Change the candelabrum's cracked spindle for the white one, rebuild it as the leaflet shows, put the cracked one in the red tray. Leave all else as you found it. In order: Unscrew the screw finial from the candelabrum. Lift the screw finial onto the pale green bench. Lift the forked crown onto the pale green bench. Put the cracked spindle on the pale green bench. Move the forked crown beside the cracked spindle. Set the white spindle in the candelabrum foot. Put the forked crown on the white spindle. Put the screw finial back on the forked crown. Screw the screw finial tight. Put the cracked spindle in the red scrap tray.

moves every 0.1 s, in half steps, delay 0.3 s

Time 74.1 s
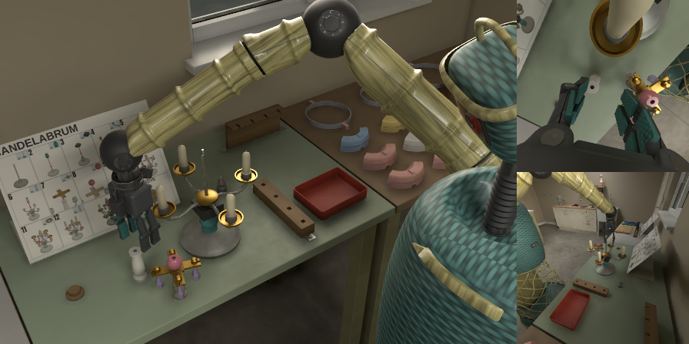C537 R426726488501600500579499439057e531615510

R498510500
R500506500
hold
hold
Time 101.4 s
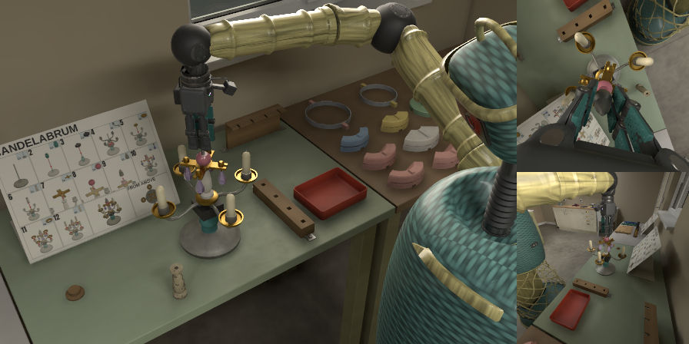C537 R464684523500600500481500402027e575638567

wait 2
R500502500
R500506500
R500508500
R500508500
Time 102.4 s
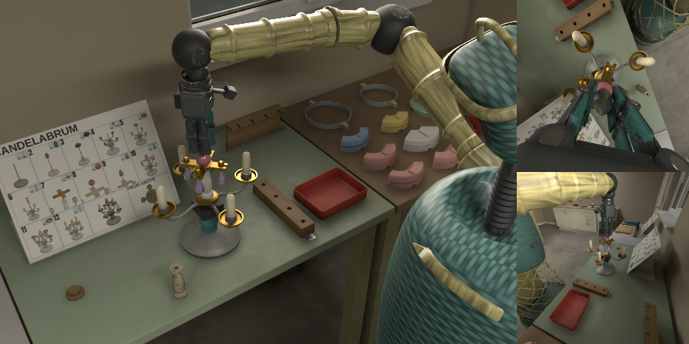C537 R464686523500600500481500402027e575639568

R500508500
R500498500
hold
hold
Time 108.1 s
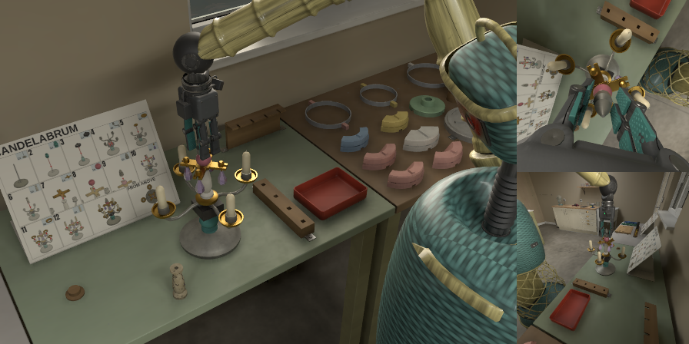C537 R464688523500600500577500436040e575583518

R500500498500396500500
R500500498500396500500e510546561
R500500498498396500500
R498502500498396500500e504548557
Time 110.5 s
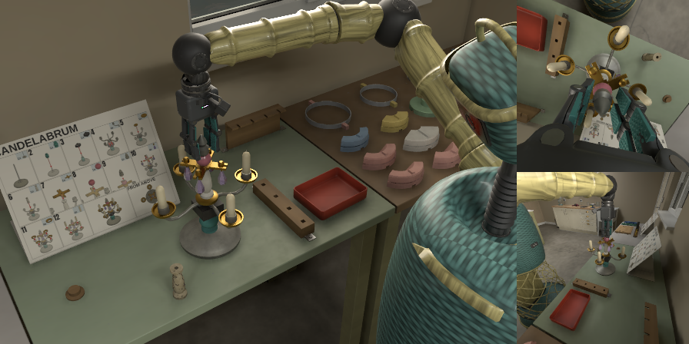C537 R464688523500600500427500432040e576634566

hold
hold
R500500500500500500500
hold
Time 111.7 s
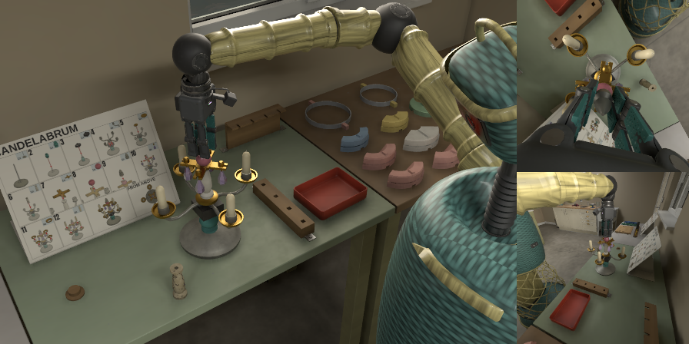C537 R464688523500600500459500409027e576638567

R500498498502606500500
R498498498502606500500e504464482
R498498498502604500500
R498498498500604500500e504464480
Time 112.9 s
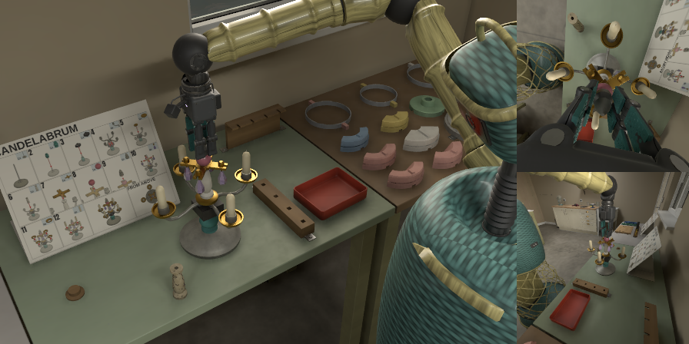C537 R464688523500600500463500593027e579615555

R500500500502604500500
R500500500502604500500e495454453
R500500500502606498500
R500498500502606498500e493454447
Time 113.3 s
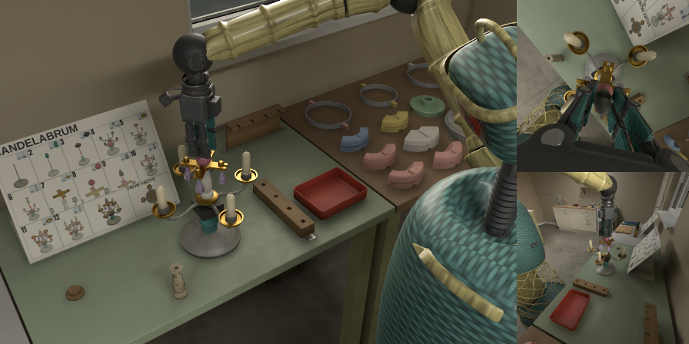C537 R464688523500600499539501592027e579605548

R500498500502604498500
R500498500502604498500e488456439
R500498500502604498500
R500498500502604498500e485458430
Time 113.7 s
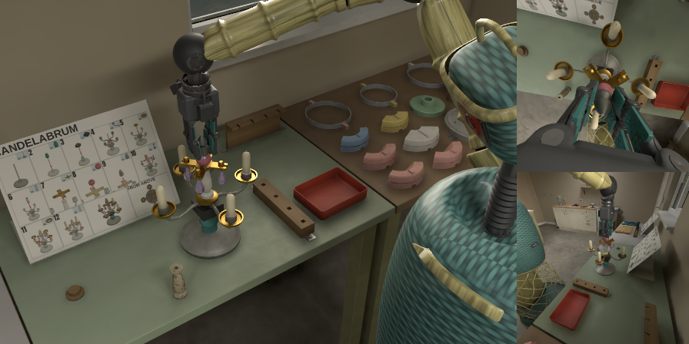C537 R464688523499600499596501529027e578593535

R500498500502604498500
R500498500502606498500e479464424
R502498502502598496500
R502498502502560498500
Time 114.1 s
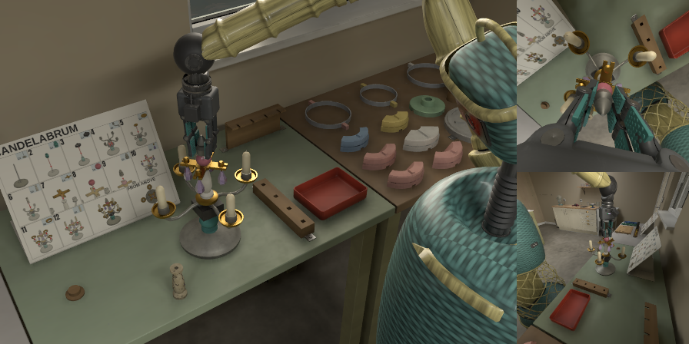C537 R464688523499600499589501454027e575584520

R502498502502522498500
hold
hold
R500500500500500500500
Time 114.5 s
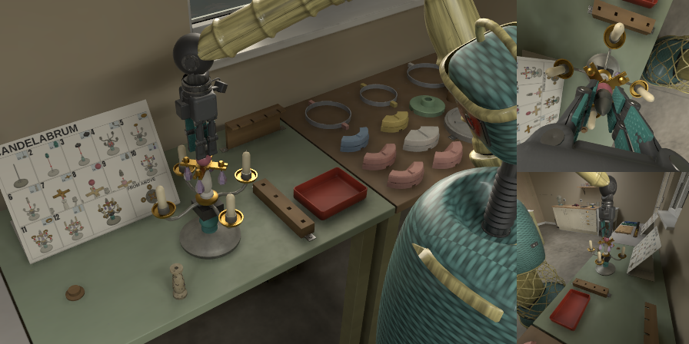C537 R464689523499600500550500413027e572580510

hold
hold
hold
R500500500500500500500
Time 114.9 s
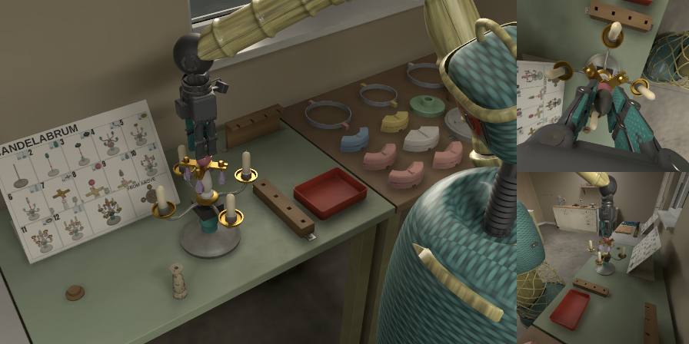C537 R464689523499600500549500413027e572580510

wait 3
R500498500500482498513
R502498502500462498500
R502498500500434500500e513520550
R500500498500410500500
R500500500500398500500e517536574
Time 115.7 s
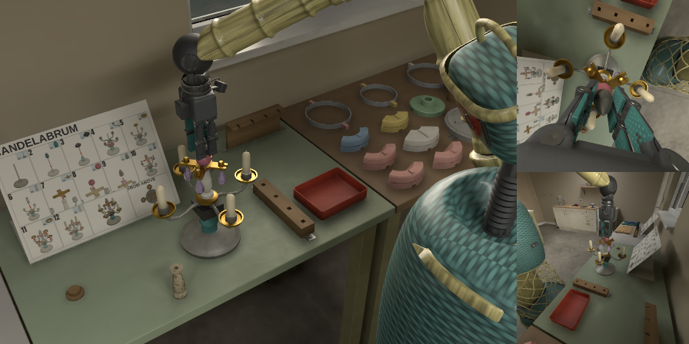C537 R464688523500600500557500418035e572580510

R498500500498396500500
R500500500498396500500e513544572
R500500500498396500500
R500500498498396500500e508546561
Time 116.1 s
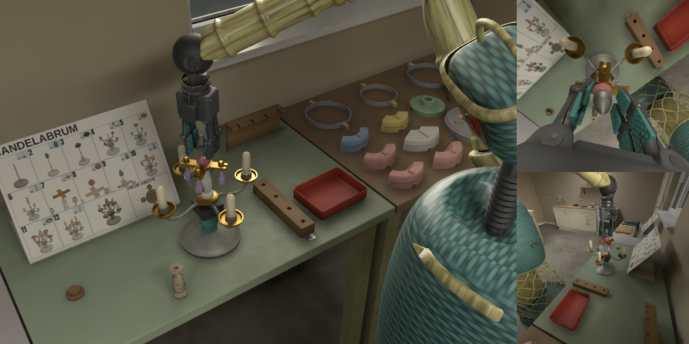C537 R464688523500600500598500480040e576588527

R498500498500396500500
R498502500500396500500e505548553
R500500498498396500500
R500500500498396500500e501548546
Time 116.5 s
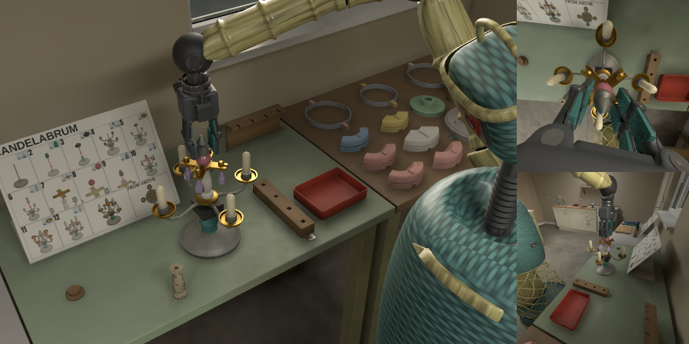C537 R464688523500600500589500546040e578595537

R500500500500394500500
R500502498500396500500e498546540
R498500498500396500500
R500500500498396500500e497546534
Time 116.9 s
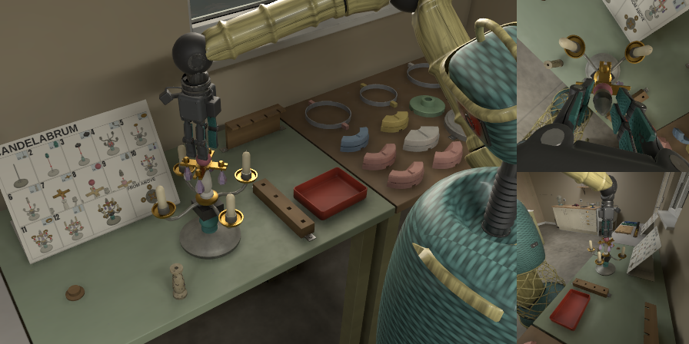C537 R464688523500600500531500595040e579605547

R500500498498396500500
R500500498500396500500e495544528
R498500498500394500500
R498502500500396500500e494542523
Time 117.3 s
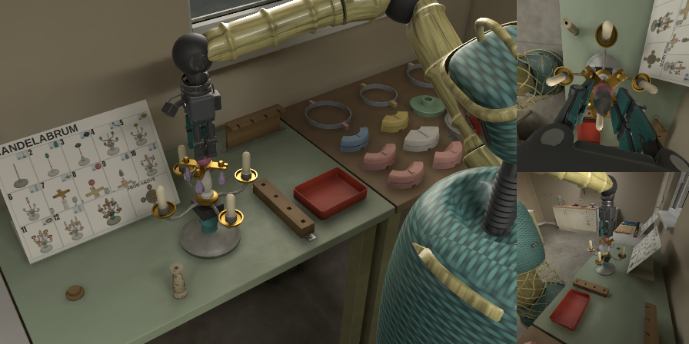C537 R464688523500600500455500589040e579614555

R500500500500396500500
R500500498500396498500e494540520
R500500498500394498500
R498502498498394500500e494538518
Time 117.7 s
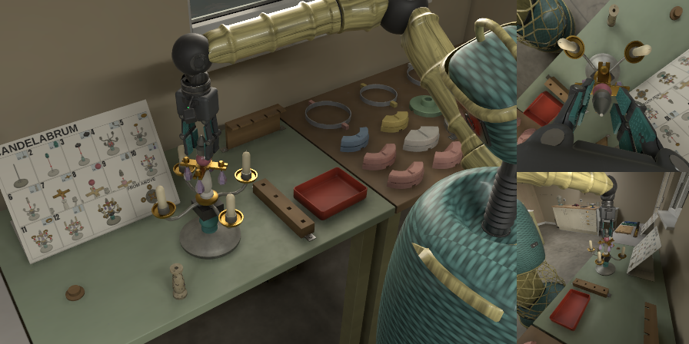C537 R464688523500600500405500532040e578623561

R500500500498396500500e494538518
R500498500500396500500
R500500500500396500500e493532511
R500500496500394500500
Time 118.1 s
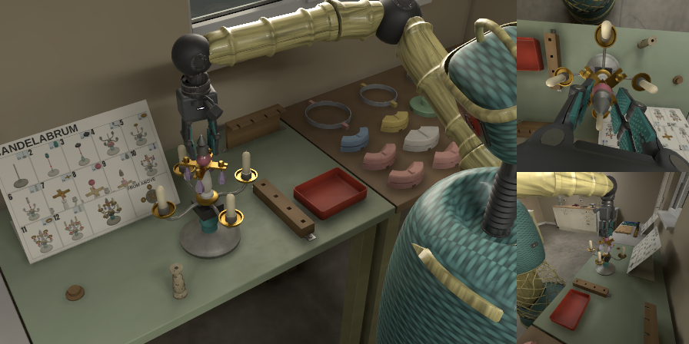C537 R464688523500600500415500448040e576633565

R500500500500402500500e493532511
R500498500500440500500
R498502500500478498500
hold
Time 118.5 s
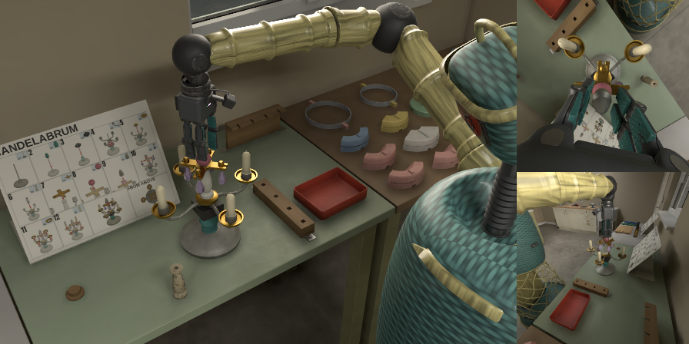C537 R464688523500600500467500406040e576638567

R500500498
R502500500500504500482
R502500500500516500500
R500498498500534500500
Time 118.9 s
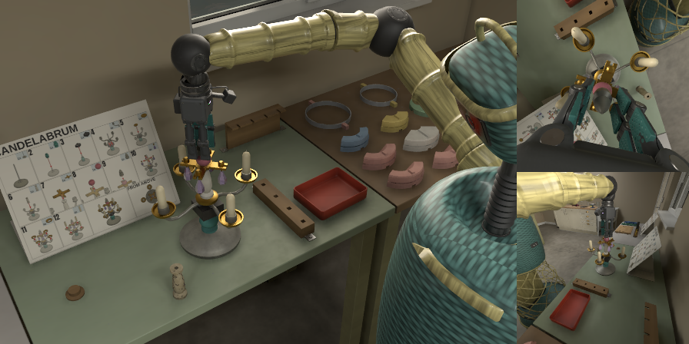C537 R464688523500600500484501401040e575641568

R498498498500564502500e505484494
R498498498500590502500
R498498498500602500494e505470488
R498498498502606500500e503470488
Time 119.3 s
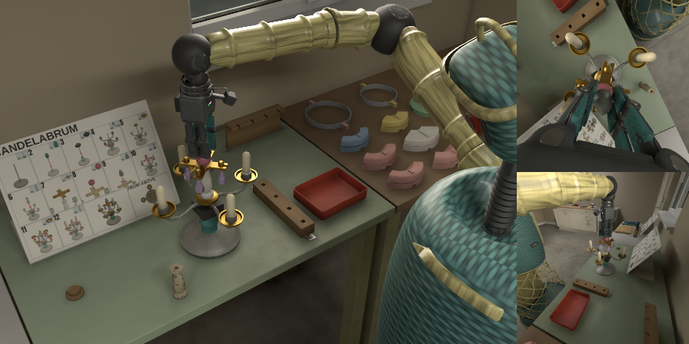C537 R464688523500600500459500409027e576638567

R498498498502606500500
R498500498502606500500e504462482
R498500498502606500500
R498500498502604500500e504464482
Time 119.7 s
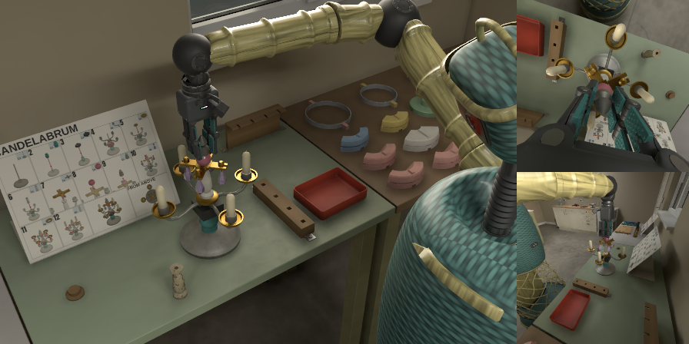C537 R464688523500600500411500454027e576634566

R498500498502604500500
R498500498500606500500e502462478
R498500498502606500500e502464476
R498500498502604500500
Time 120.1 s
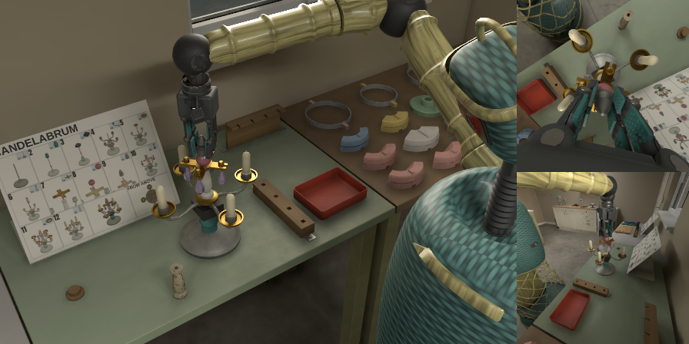C537 R464689523500600500405500530027e578626562

R498500498502604500500e503458472
R498500498502604500500
R498500498502604500500e501456466
R498500498502604500500
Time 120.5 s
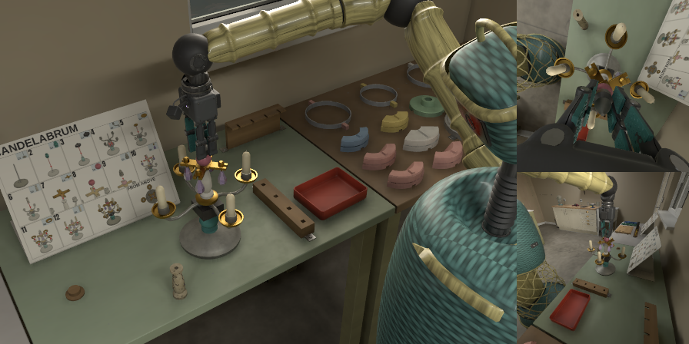C537 R464689523500600500454500589027e578617557

R498500498502606500500e498454462
R498500498502604500500
R498500500502604498500e495454453
R498500500502604498500
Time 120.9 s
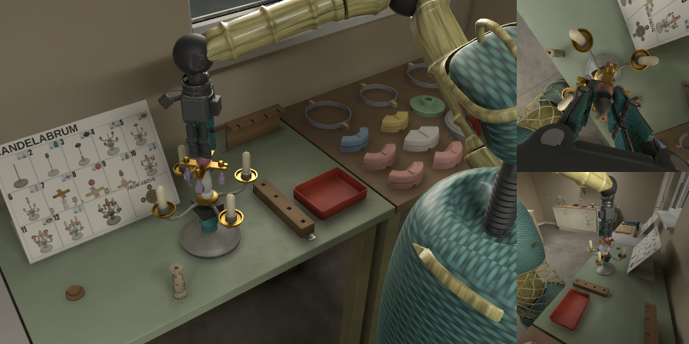C537 R464689523500600499530501596027e579608550

R498500500502604498500e493454447
R500500500502604498500e491456445
R500500500502604498500e490456439
R500500500504604498500e487456432
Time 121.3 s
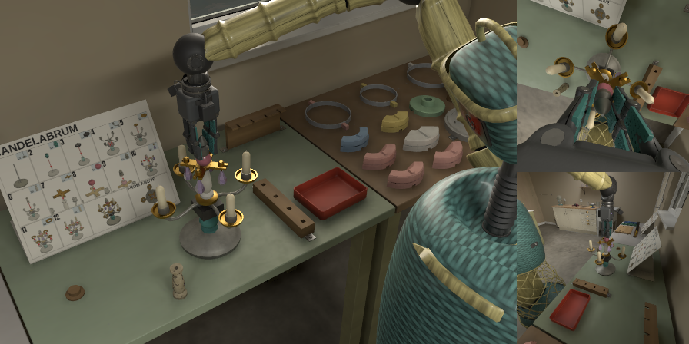C537 R464689523500600499588501547027e578598541

R500498500502606498500
R500498500502604498500e481460426
R500498500502604498500
R500498500502598498500e479468428
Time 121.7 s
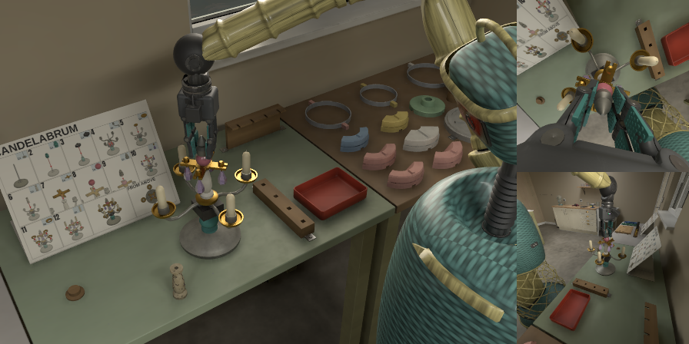C537 R464689523499600499593501462027e576587525

R500498500502562498500
hold
hold
hold
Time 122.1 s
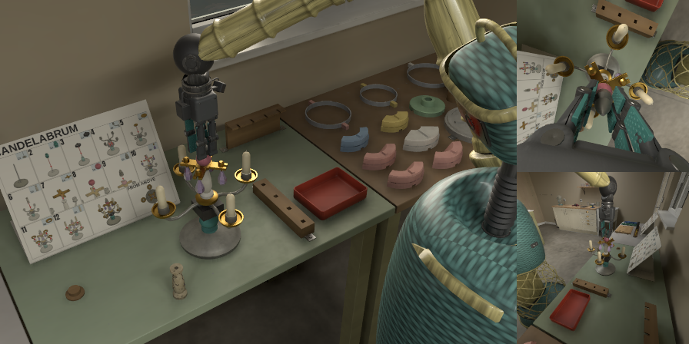C537 R464689523499600500553500415027e573581513

R500498500500484498513
R500498500500464498500
R500500500500434500500e511520547
R500500500500410500500
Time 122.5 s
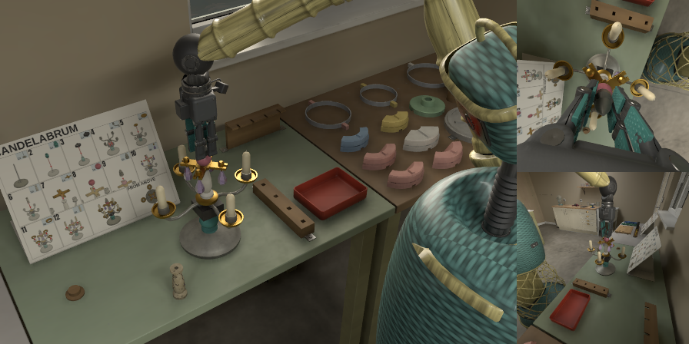C537 R464689523500600500553500415032e573581512

R500502500500398500500e517538574
R500500498500394500500
R500502498498396500500e513544570
R498500498498396500500
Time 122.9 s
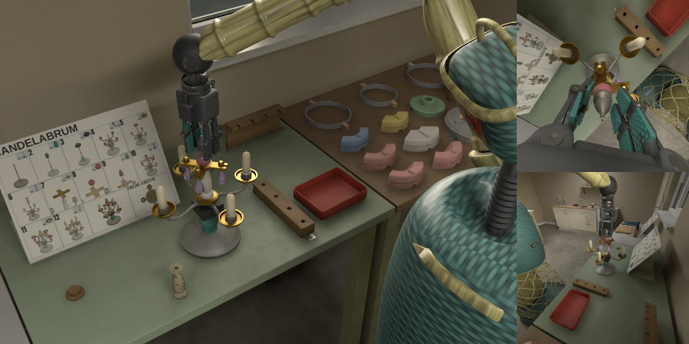C537 R464688523500600500592500461040e575587524

R498500500498396500500e508548561
R500500500500396500500
R500500500500396500500e505548553
R500500498500394500500
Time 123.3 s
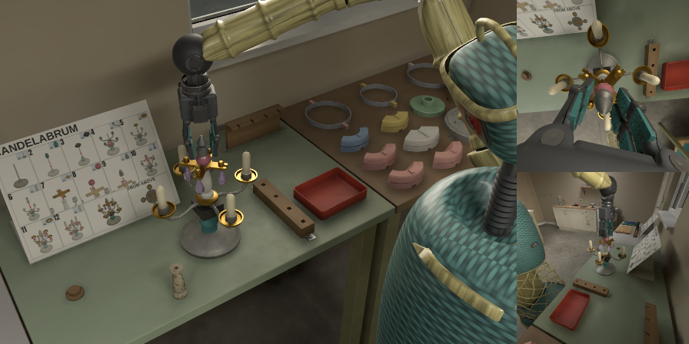C537 R464688523500600500596500528040e577593535

R500502500498394500500e501548546
R500500498498396498500e500548542
R500500498500396500500
R498500498500396500500e499544534
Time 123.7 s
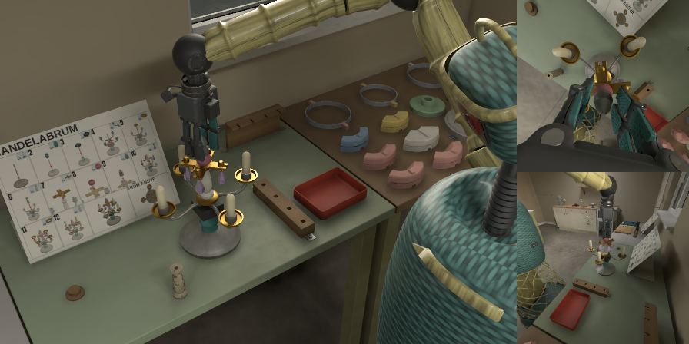C537 R464689523500600500548500588040e579603546

R498500498500394500500
R500502502498396498500e495544530
R500502500498396498500e495546528
R500500498500396500500
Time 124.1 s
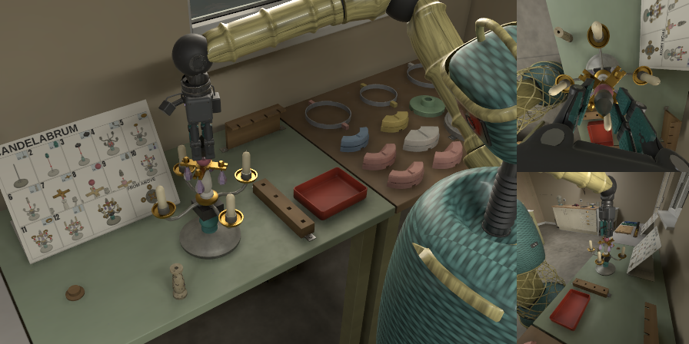C537 R464688523500600500472500596040e579613554

R500500498500396500500e498540524
R500498498500396500500
R498502500498396500500e494540520
R500500500498394500500
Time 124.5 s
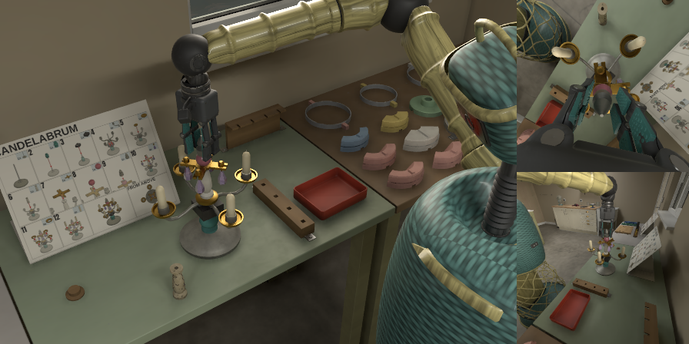C537 R464688523500600500408500540040e578624561

R500500498500394500500e494538518
R500498498500396500500
R498502500500396500500e493536513
R500500500500396500500
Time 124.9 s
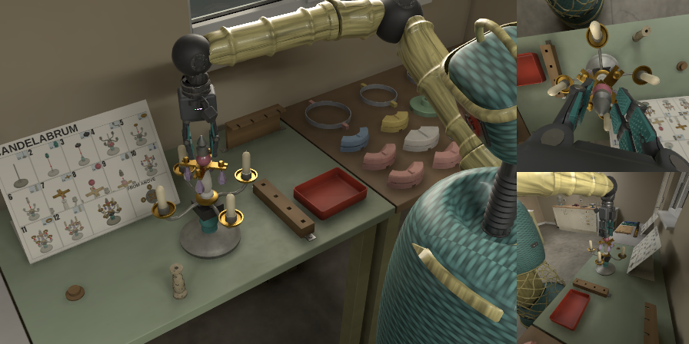C537 R464689523500600500404500473040e577630564

R500500500498394498500e493534511
R500498500500402498500
R498502498500438500500
Re498510504
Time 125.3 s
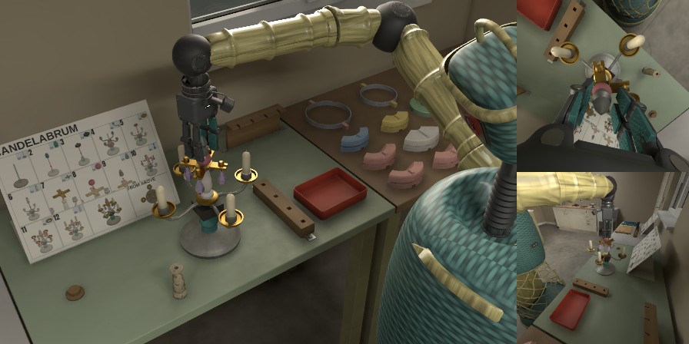C537 R464689523500600500450500413040e576637567

R500500498500496500500
R500500500
R500500500
R500498500500504500482
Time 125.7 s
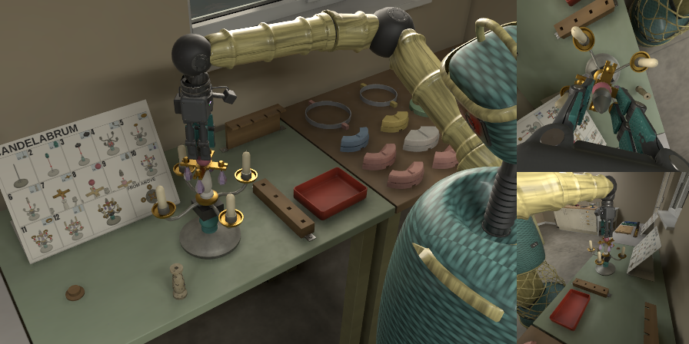C537 R464688523500600500485500401040e575641568

R500500500500516500500
R500500498500534500500
R500500496500564500500e503484494
R500500496500590500500
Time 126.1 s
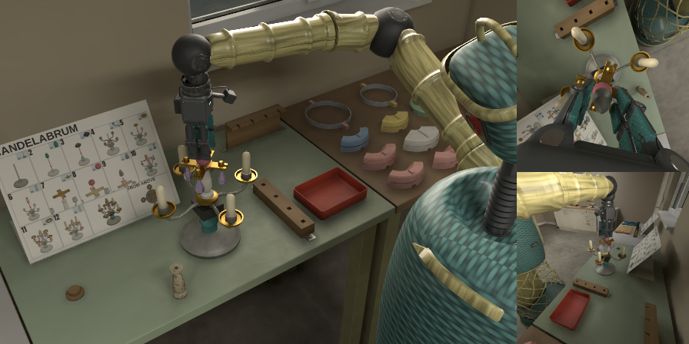C537 R464688523500600500484500401032e575641568

R500500496500604500493e505470488
R500500496502606500504e505470488
R500502496502606500500
R498502496500606500500e504466484
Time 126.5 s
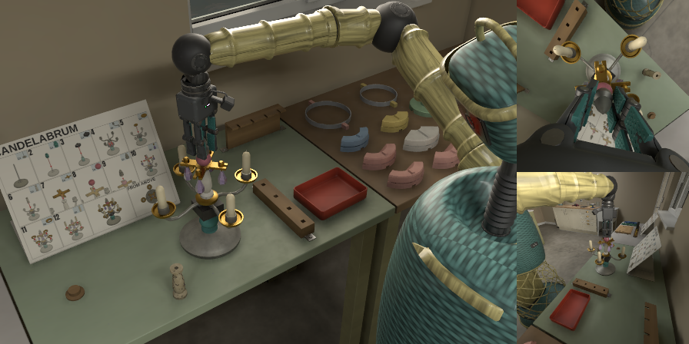C537 R464688523500600500436500423028e576637567

R498500496500606500500
R498500496500606500500e502466482
R498500496502606500500
R496500496502606500500e502462478
